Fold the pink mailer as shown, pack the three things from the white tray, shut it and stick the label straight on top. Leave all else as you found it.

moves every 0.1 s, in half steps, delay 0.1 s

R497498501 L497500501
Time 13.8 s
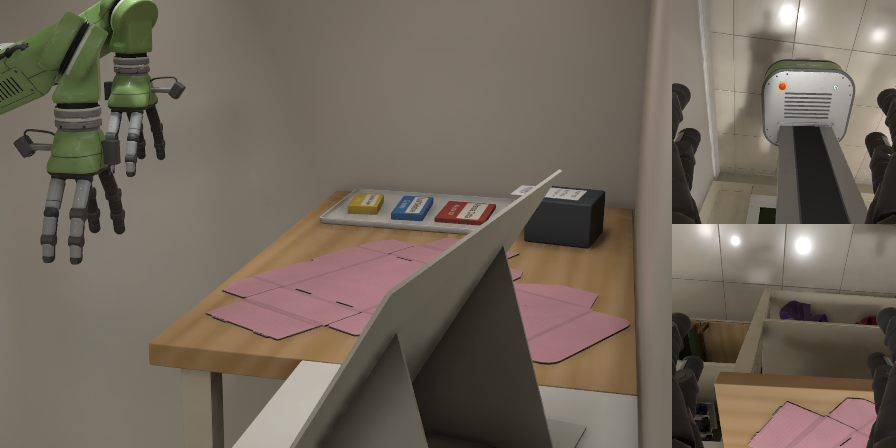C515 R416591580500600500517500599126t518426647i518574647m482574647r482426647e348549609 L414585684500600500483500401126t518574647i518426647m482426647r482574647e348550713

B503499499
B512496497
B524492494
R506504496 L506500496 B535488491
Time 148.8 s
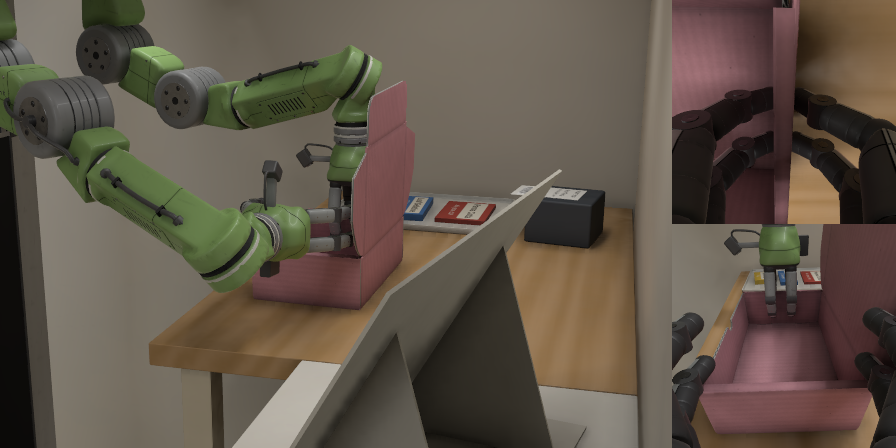C515 R493586583531511595595500469112t518435647i518564647m482564647r482436647e416549569 L509607640500600500529500596004t519510644i518490644m482490644r482510644e441557676

B525499516
B511500508
hold
hold
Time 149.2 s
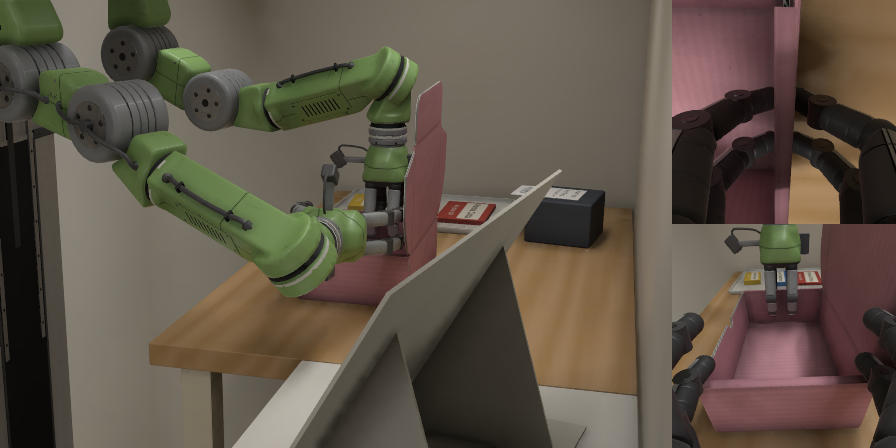C515 R505587585527511596596500473112t518435647i518564647m482564647r482436647e430549567 L520608642500600500526500597004t519510644i518489644m482490644r482510644e449557676

hold
hold
hold
hold
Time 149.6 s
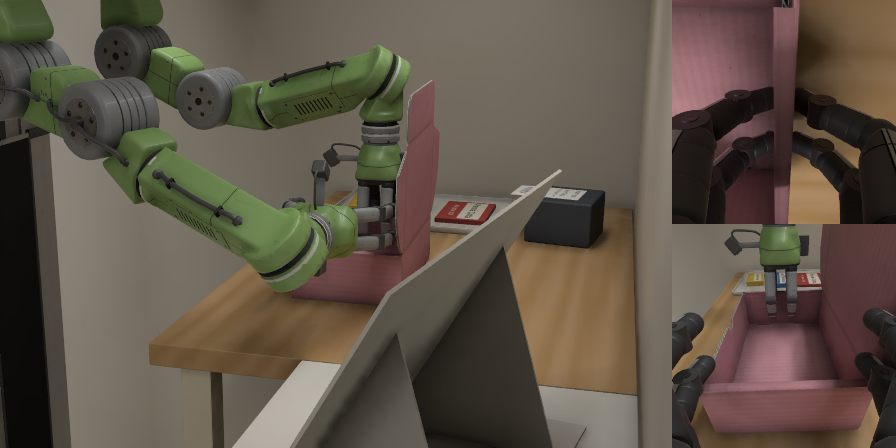C515 R503586585527511596596500473112t518435647i518564647m482564647r482436647e429549567 L518608642500600500526500597004t519510644i518490644m482490644r482510644e449557676

hold
hold
hold
hold
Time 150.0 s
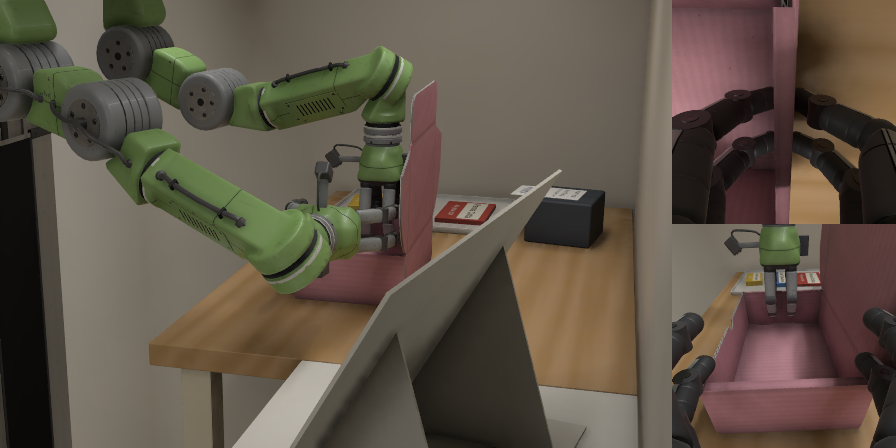C515 R504586585527511596596500473112t518435647i518564647m482564647r482436647e430549567 L518608642500600500526500597004t519510644i518489644m482490644r482510644e449557676

R502512501 Lt500494497i500509496m500510495r500491496
R504522502500498500500e512512493 Lt500499500i500501500m500501500r500499500e503498499
R502520501e510516494 Lt500501500i500499500m500499500r500501500e503496499
R499514502 Lt500502500i500499500m500499500r500501500
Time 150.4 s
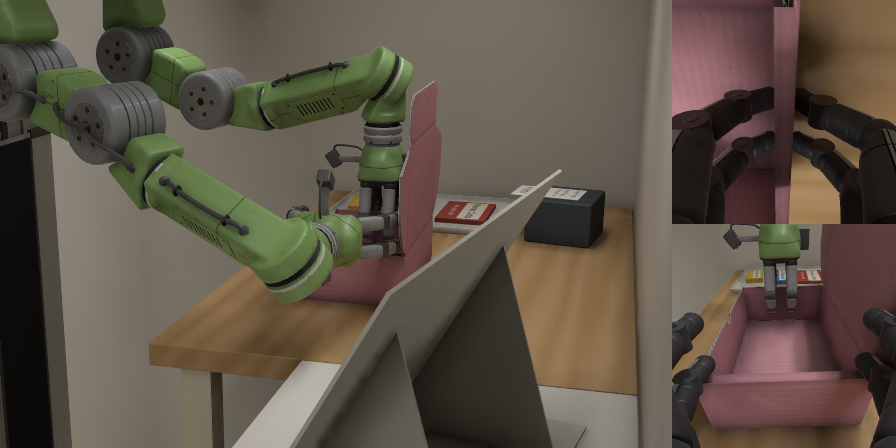C515 R504590585526510596597500474112t518435647i518564647m482564647r482436647e431550567 L518608642500600500526500597006t519511645i518488645m482489645r482511644e449557676

R496510503 Lt500502500i500498500m500498500r500502500
R496510503 Lt500502500i500498500m500498500r500502500
R496512503 Lt500510501i500489501m500489501r500511501
R496512503 Lt500511501i500489501m500489501
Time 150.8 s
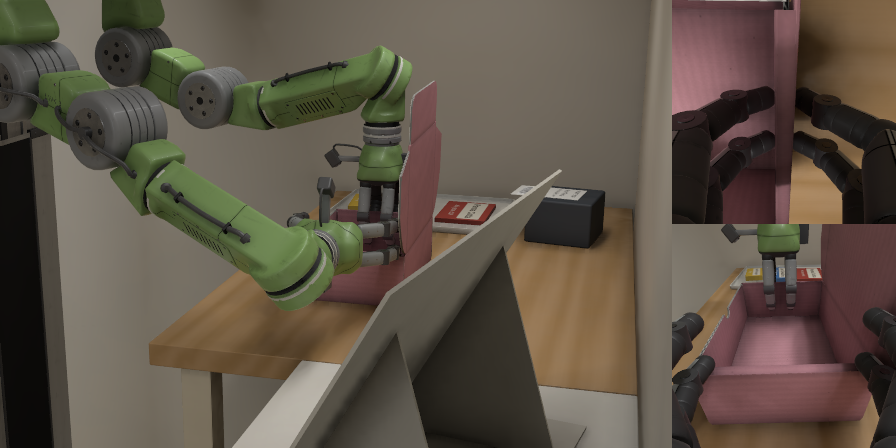C515 R504591585526510596596500474112t518435647i518564647m482564647r482436647e431551566 L518607642500600500526500597011t519513645i518486645m482486645r482513645e449557676

R496512503 Lt500509501i500491501m500491501r500509501
Lt500505501r500505501
Lm500498501
Rr500501500 Lr500502501
hold
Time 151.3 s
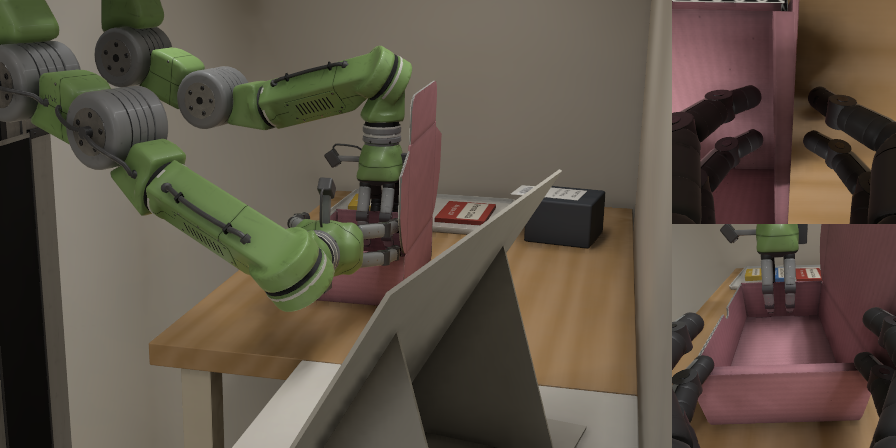C515 R504591585527510596596500473112t518435647i518564647m482563647r482435647e432551566 L518607642500600500526500597033t519525647i518476646m482475647r482525646e449557676

hold
Rr500501500 L502500501
Rr500502500
hold
Rm500502499r500502500
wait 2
L500472500t500506500i500494501m500494500r500506500
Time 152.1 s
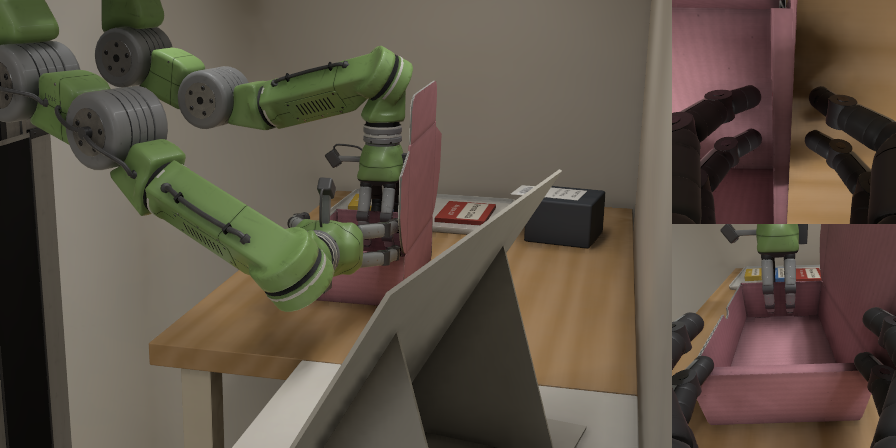C515 R504591585527510596596500473112t518435647i518564647m482564647r482435646e432552566 L518608642500600500526500597033t519525647i518476646m482475647r482525647e450557676

L502444501t500511500i500488501m500489500r500511500
L504422506500506500500t500516500i500484500m500484500r500516500
Rr500503501 L507418519500514500500t500517500i500482500m500482500r500518500
L514436544500532500500t500518500i500481500m500481500r500519500
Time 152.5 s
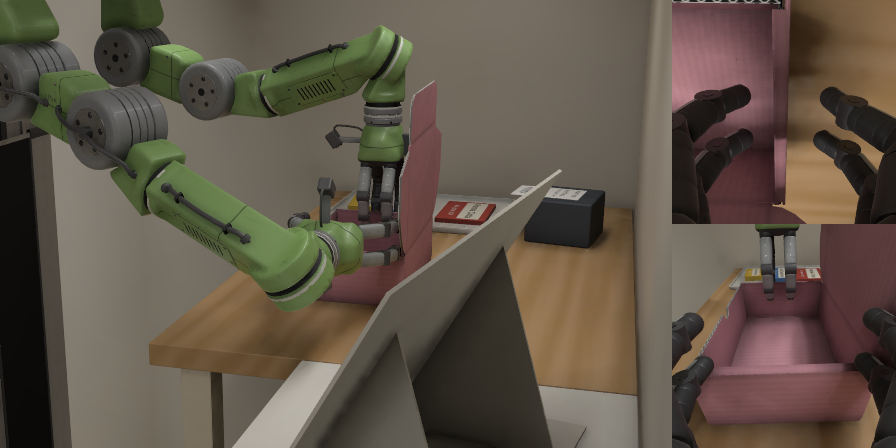C515 R504591585527510596596500473112t518435647i518564647m482564646r482435646e432551566 L518598643501600500527500596053t519535647i518466647m482466647r482534647e450552675

Rm500502500 L522464570501548503500t500518500i500481500m500481500r500519500e511478523
Re496524505 L528480586501560503500t500512500e510478529
Rm500502500 L532488595502566501500e512482530
L532492595502568501500e517490530
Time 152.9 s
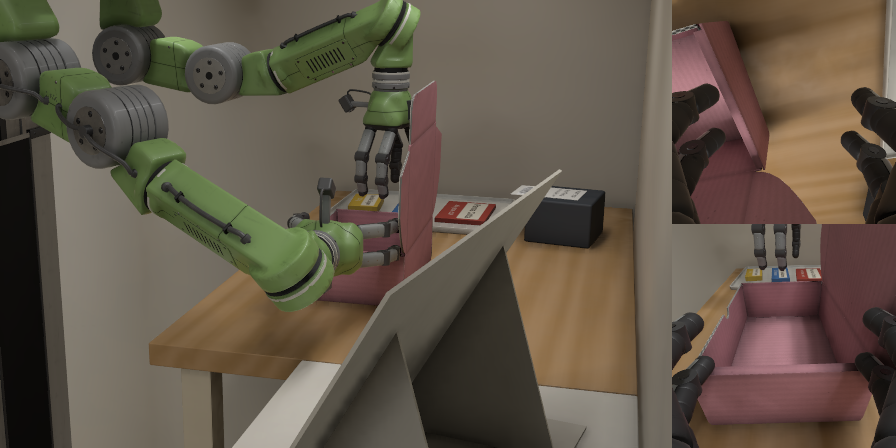C515 R504591585526510596596500473112t518435647i518564647m482564647r482436646e432551566 L522588656500600499556501583096t519557647i518444647m482444647r482556647e452546680

Rr500503501e496524505 L538492593500566500500e521490530
Re493522506 L549502588501560498500e534494527
L560510584501556498500
L569516579503552499500
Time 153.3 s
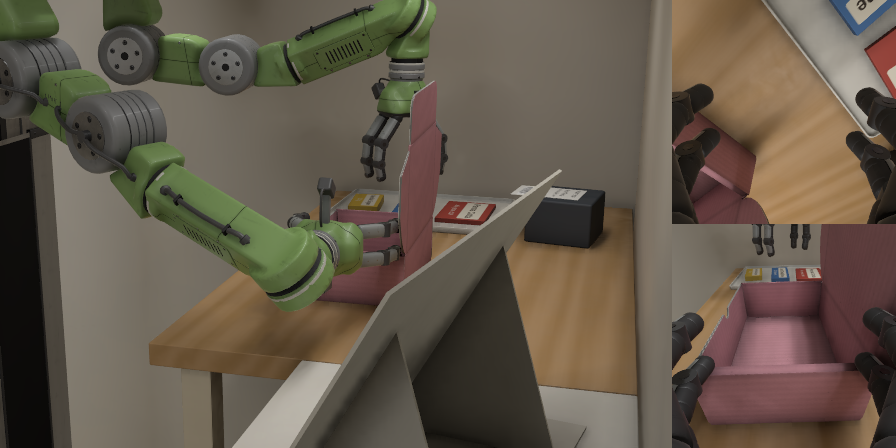C515 R504591585527510596596500473112t518435647i518564647m482564647r482436646e431553566 L530587676499600499588501548100t519558647i518442647m482442647r482558647e457544686

L574518577501550498500
L577522576501550498500
L577522576502550496500
L578522575502548496500
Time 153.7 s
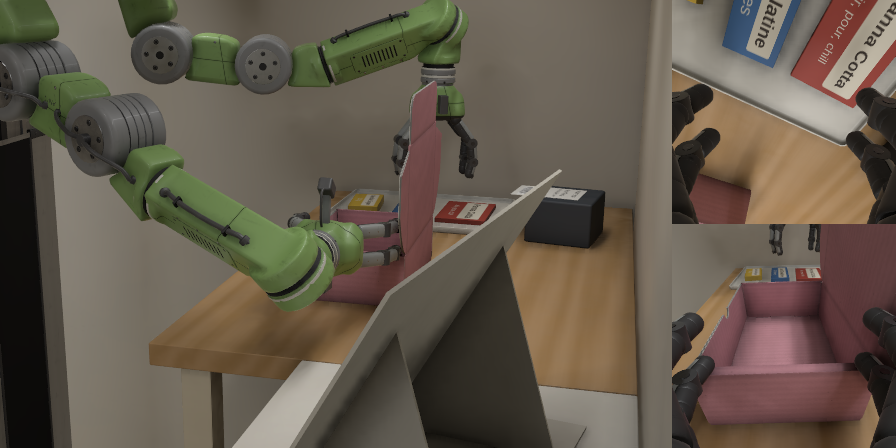C515 R504591585527510596596500473112t518435647i518564647m482564647r482436647e431554566 L545591693498600499599502511100t519558647i518442647m482442647r482558647e471544693

L576522574500546496500
L566516562500540496500
Rm500502499 L550512548502532496500
L528506524502518496500
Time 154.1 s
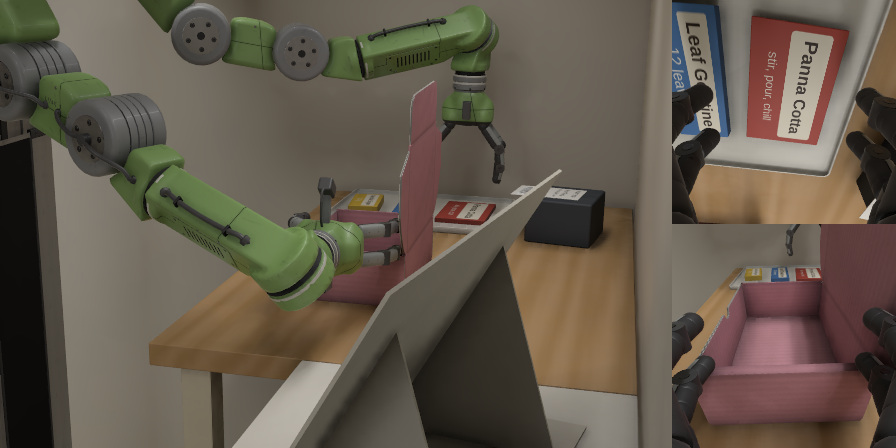C515 R505591585527510596596500473112t518435647i518564647m482564647r482436647e431554566 L560596709498600499598502478100t519558647i518442647m482442647r482558647e485539700

Rr500502501 L508502506502506496500
L499500497
hold
Rm500501500 L499500497501500498500
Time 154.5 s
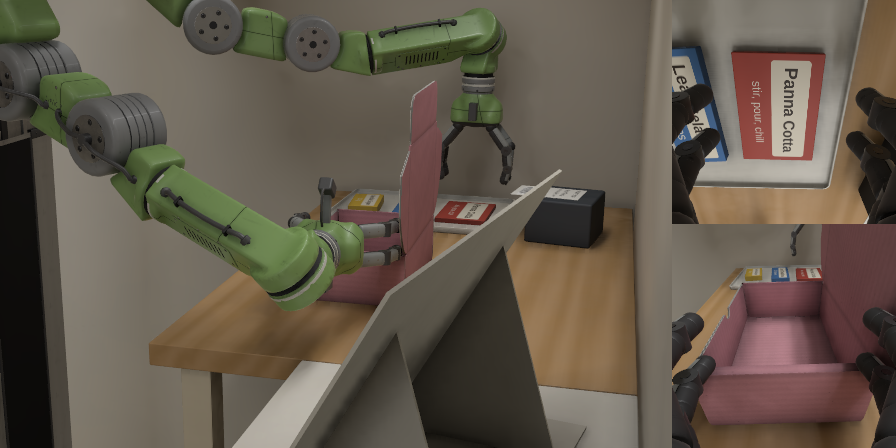C515 R504591585526510596596500474112t518435647i518564647m482565646r482437647e431554566 L564597713499600500595501470100t519558647i518442647m482442647r482558647e488536702

L499500497
Rr500501500 L494512488t500501500i500499500m500499500
L484536473
Rm500500501 L481550466
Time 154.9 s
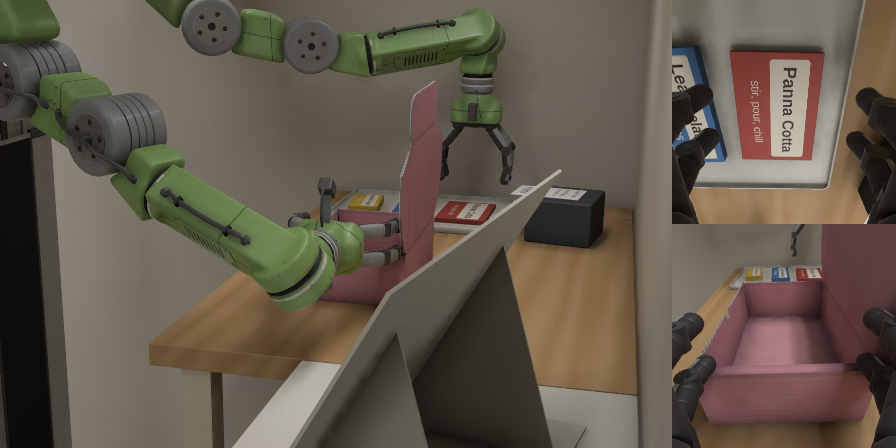C515 R505591585526510596596500474112t518435647i518564647m482565646r482437647e431554566 L564598712500600500595500470101t519559647i518442647m482441647r482558647e487537702

Rm500499500 L483550470
L491542482
Rr500501500 L494540493
Rr500501500 L499528497
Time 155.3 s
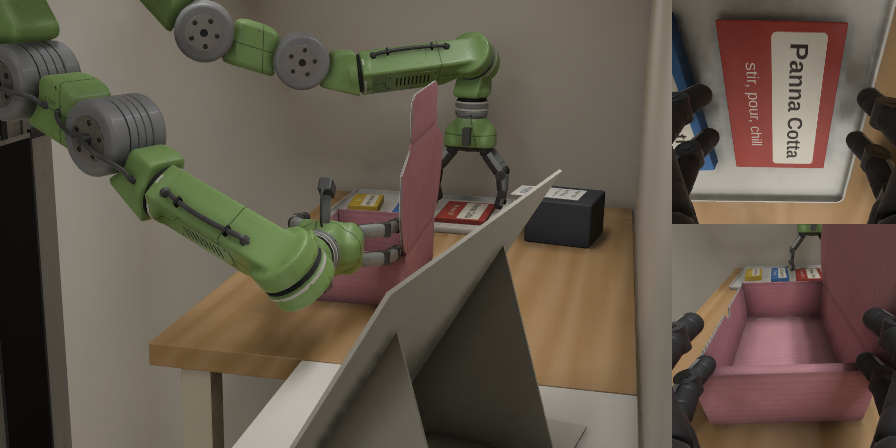C515 R505591585527510596596500473112t518435647i518564647m482565646r482437647e431554566 L560608706499600500595501470102t519559647i518441647m482441647r482558647e484544699

Rr500501500
Rr500500501 L498502499
Rr500500501 Lr500501500
Rr500499500 Lt500494500i500505500m500504500r500495500
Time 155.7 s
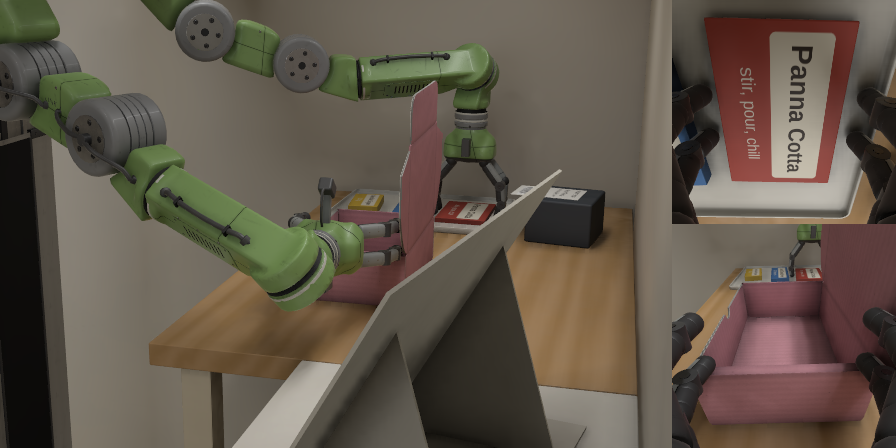C515 R505591585527510596596500473112t518435647i518564647m482565646r482436647e431554566 L560612706500600500595500470102t519559647i518441647m482441647r482559647e484545699

Lt500488500i500510500m500510500r500490500
Rm500499501 Li500511500m500511500r500489500
Lt500492500i500504500m500510500r500490500
Lt500507500i500499500m500498500r500500499
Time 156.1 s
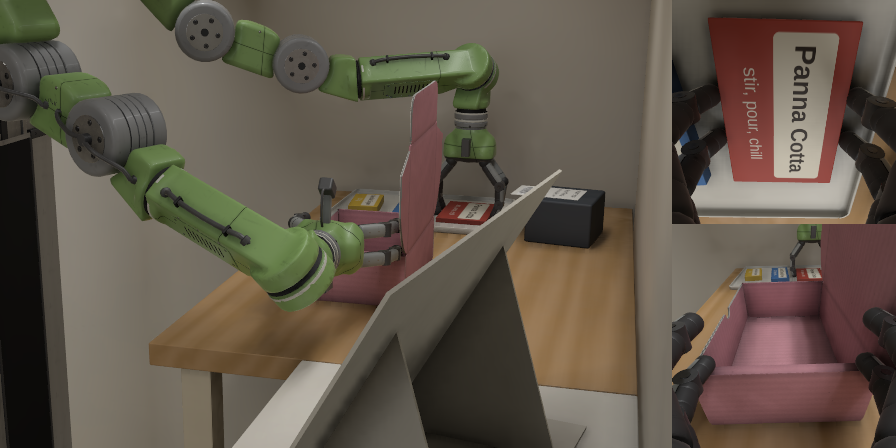C515 R505591585527510596596500473112t518435647i518564647m482564647r482436647e431554566 L561612706500600500595500470086t519551647i518448647m482448647r482551647e484545699

Lt500502500i500507500m500506500r500494500
Lt500496500i500515500m500513500r500488500
Lt500489500i500520499m500520499r500481500
Rm500499500 Lr500480500
Lm500517500
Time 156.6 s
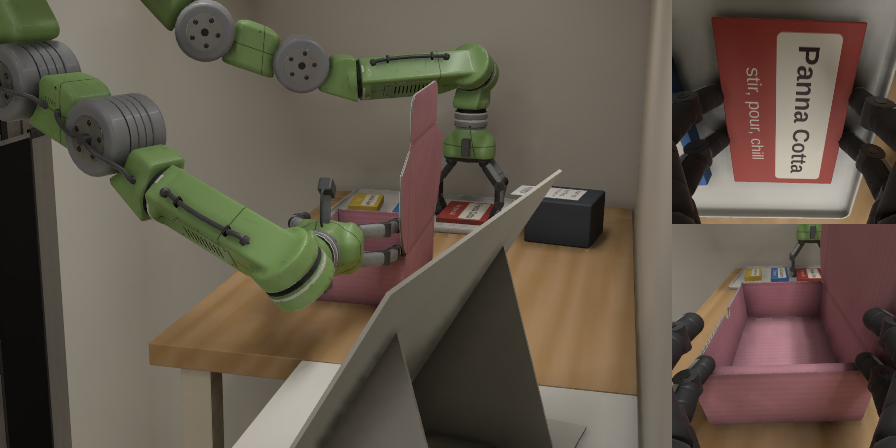C515 R505591585527510596596500473112t518435647i518564647m482564647r482436647e431554566 L560612706499600500595501470085t519552647i518451647m482451647r482552646e484545699

L496482498i500516500m500516500
Rr500500499 L492450498
Rr500500499 L484426492
L472422484e482500491
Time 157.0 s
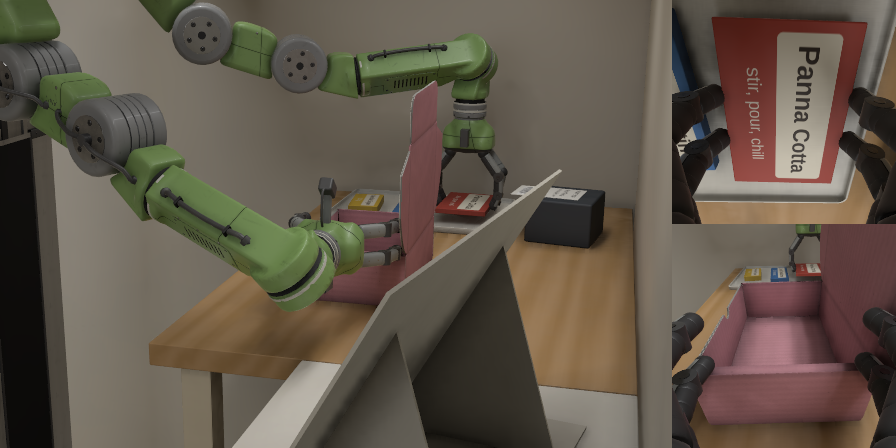C515 R505591585527510596596500473112t518435647i518564647m482564647r482436646e431554566 L560605706500600500595500470085t519552647i518451647m482451647r482552646e483545698

Rm500499500 L474440485e484502492
L486470491
Rr500499500
hold
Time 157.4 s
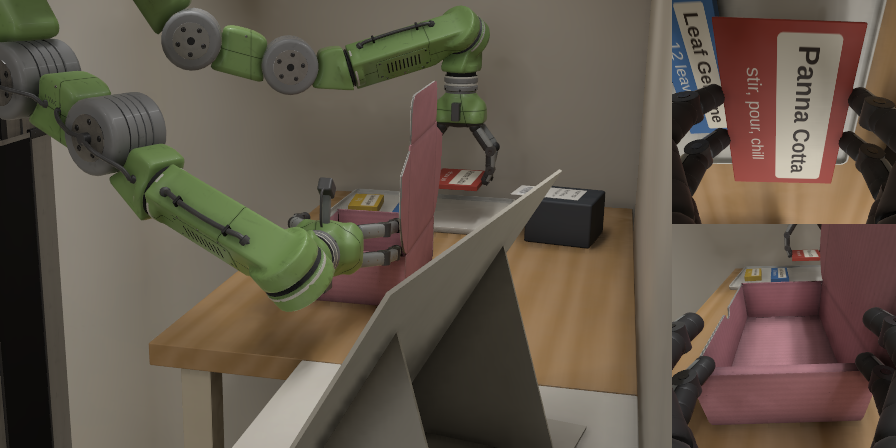C515 R505591585527510596596500473112t518435647i518564647m482564647r482436646e431553566 L556595704500600500595500470085t519552647i518451647m482451647r482552646e480545697

Rr500499501
hold
Rr500500501
L497498496
L497498496
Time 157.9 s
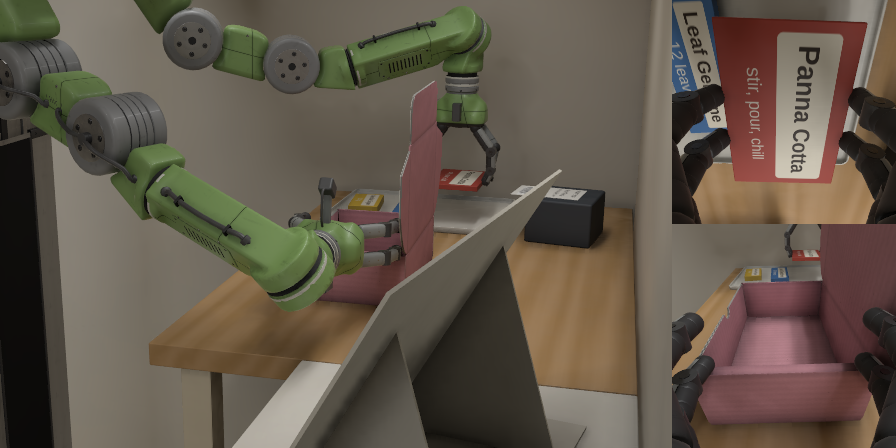C515 R505591585526510596596500473112t518435647i518564647m482564647r482436647e431553566 L556595703500600500595500470085t519552647i518451647m482451647r482552646e480545697

hold
hold
L477494483500488500500
L455492463500474500500
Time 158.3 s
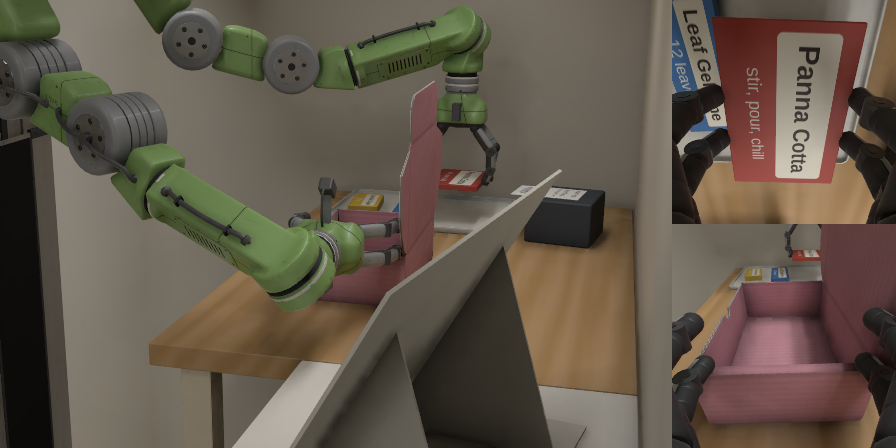C515 R505591585526510596596500473112t518435647i518564647m482564647r482436647e431553566 L555595703500600500596500471085t519552647i518451647m482451647r482552646e480545697

L436488448500462500500
L424486437500456500500
Rr500500499 L417486432499452502500
L416486429499450502500
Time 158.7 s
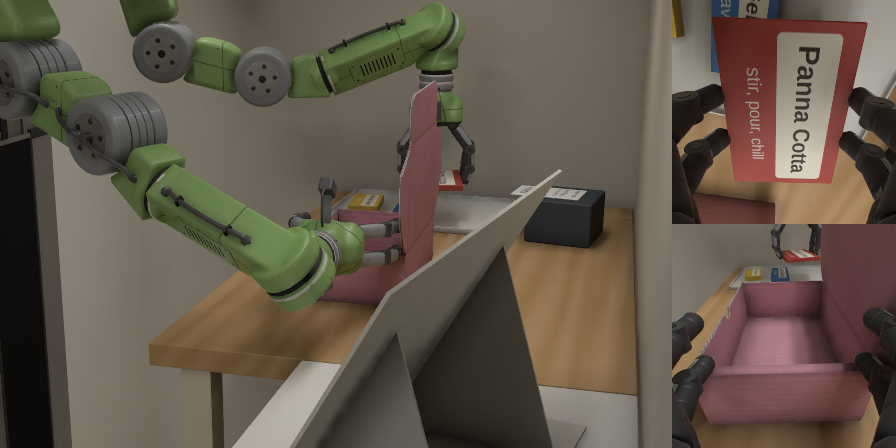C515 R505591585526510596596500473112t518435647i518564647m482564647r482436647e431553566 L542593691501600500600499499085t519552647i518451647m482451647r482552646e468550692

L418486430501450503500
L421486429498452504500
L431488425498450504500
L446492419498448504500
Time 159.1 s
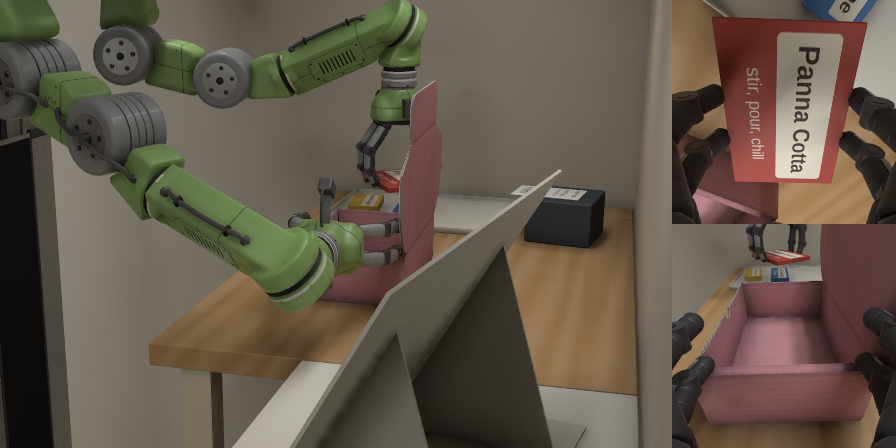C515 R505591585527510596596500473112t518435647i518564647m482564646r482436646e431553566 L525590676501600500594499534085t519552647i518451647m482451647r482552646e453550687

L460494412499446502500
L470496408499444502500
Rr500500501 L477496405499444502500
L478496406499446502500
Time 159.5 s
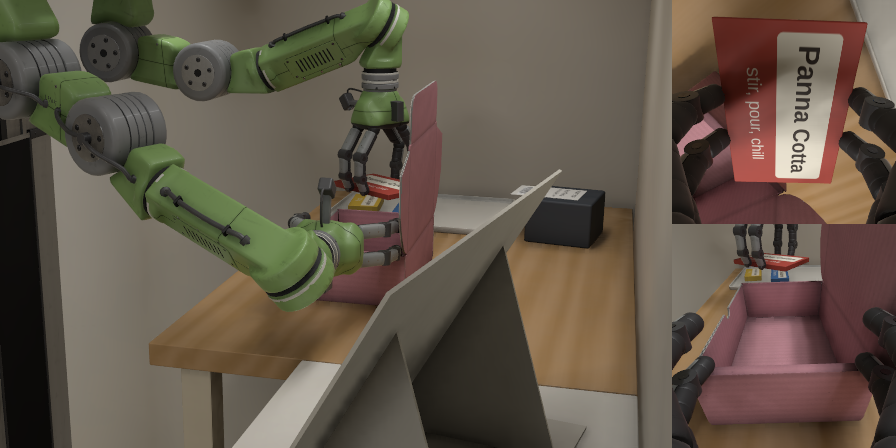C515 R505591585527510596596500473112t518435647i518564647m482564646r482436646e431553566 L517589657501600500573500569085t519552647i518451647m482451647r482552646e447546682

L478496406497448501500
L477498405497452501500
L480500402498460499500
Rm500500501 L484504399500468500500
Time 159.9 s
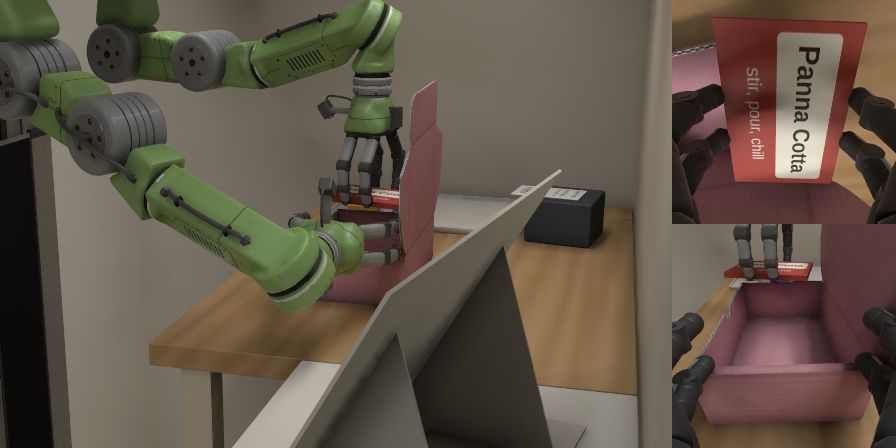C515 R505591585526510596596500473112t518435647i518564647m482564647r482436647e431553566 L513588637500600500543500590085t519552647i518451647m482451647r482552646e447541675

L487512405497476501500
L491524416497482501500
L497548441498488499500
L501570465498494499500
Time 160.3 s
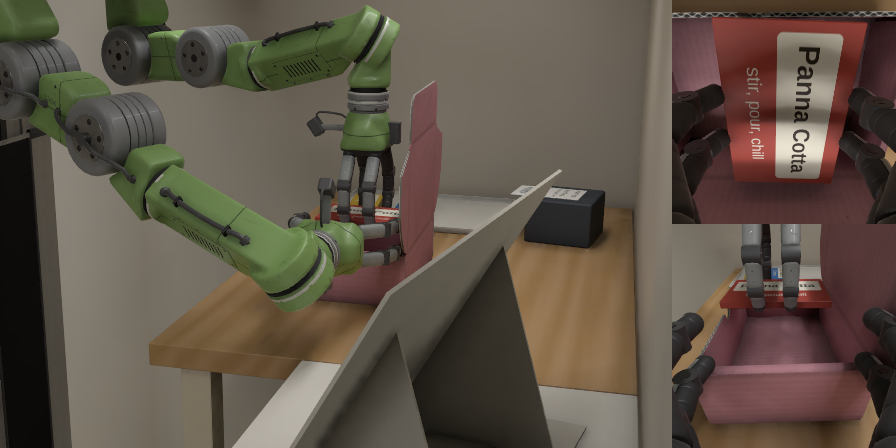C515 R505591585527510596596500473112t518435647i518564647m482564647r482436647e431553566 L511592617499600500527500596085t519552647i518451647m482451647r482552646e451539665

Rm500500499 L505580485
Rr500500499 L506578496
L505558503
L502534505t500493500i500512500m500512500r500485500
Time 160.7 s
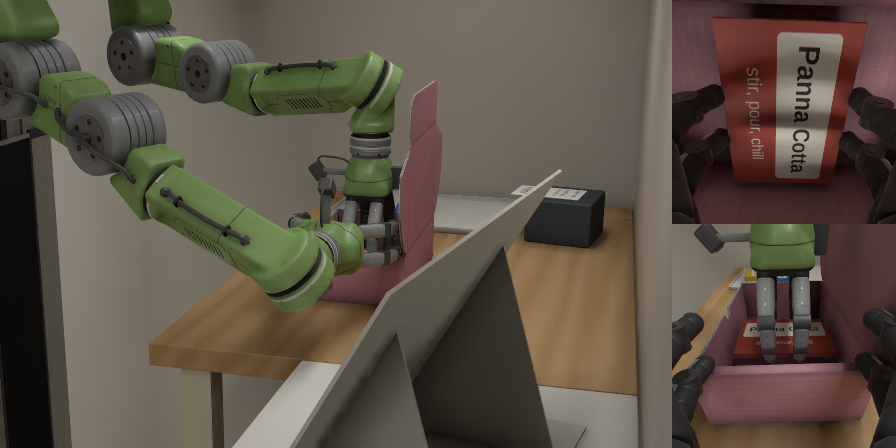C515 R505591585527510596596500473112t518435647i518564647m482564647r482436647e431553566 L512609614499600500525500597085t519552647i518451647m482451647r482552646e453544662

L501514503499500497500t500498500i500504500m500504500r500495500
L499504502t500501500i500499500m500499500r500501500
Lt500501500i500499500m500499500r500501500
Lt500502500i500498500m500498500r500502500
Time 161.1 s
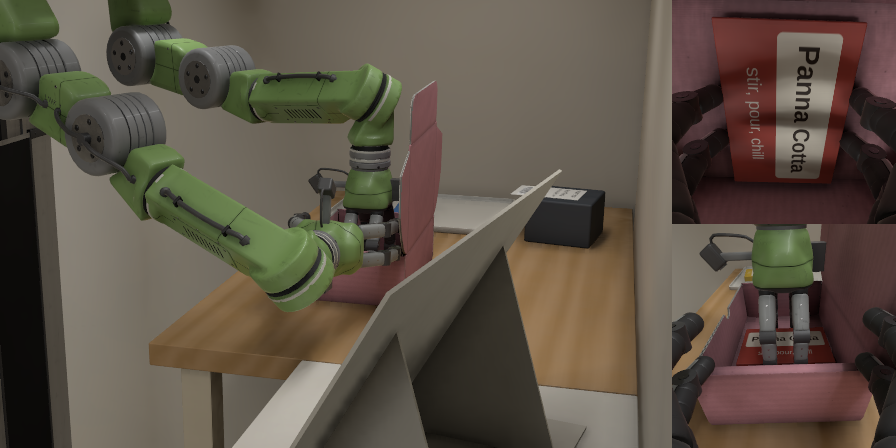C515 R505591585527510596596500473112t518435647i518564647m482564646r482436646e431553566 L512611614500600500525500597088t519553647i518450647m482449647r482553646e452547663

Rr500500501 Lt500502500i500498500m500498500r500502500
Lt500505500i500494500m500494500r500505500
Lt500505500i500492500m500493500r500505500
Lm500494500
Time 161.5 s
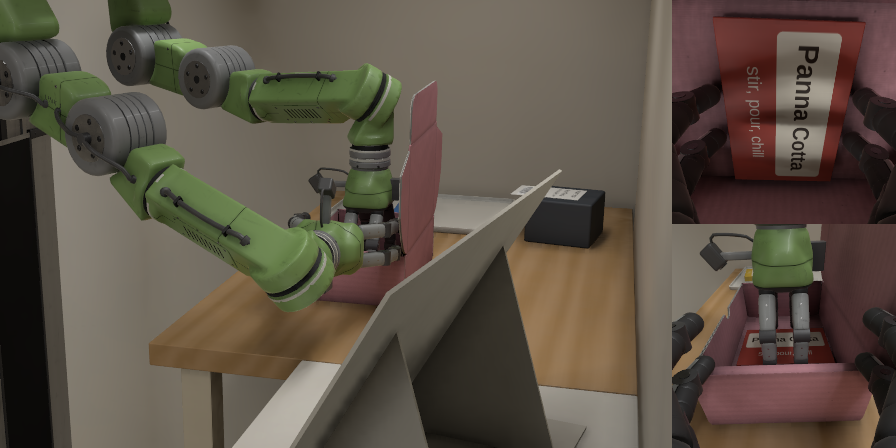C515 R505591585527510596596500473112t518435647i518564647m482564646r482436647e431553566 L512611614500600500525500597095t519557647i518446647m482445647r482557646e452547663

hold
hold
hold
L499496502
L496472503
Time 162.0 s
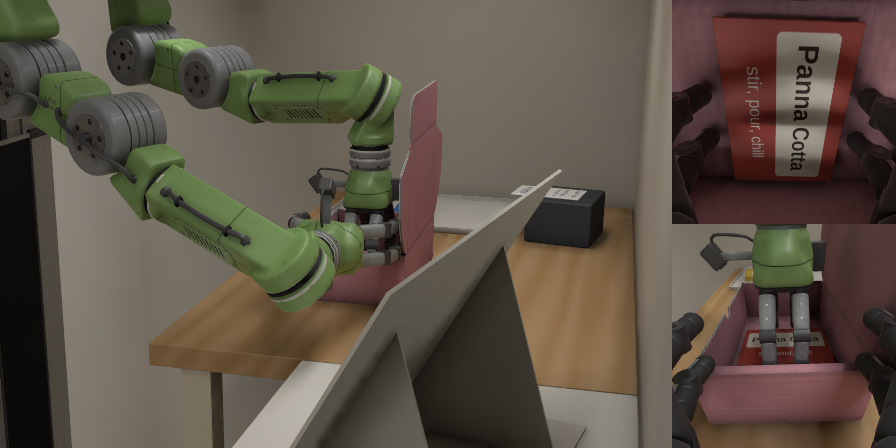C515 R505591585526510596596500473112t518435647i518564647m482564646r482436647e431553566 L512611614500600500525500597102t519560647i518441647m482441647r482559646e452547663

L491444505
L486420515
Rm500501500r500500499 L484412530499502502500t500495500i500502500m500502500r500496501
L489428552501516503500t500490500i500508500m500507500r500491501
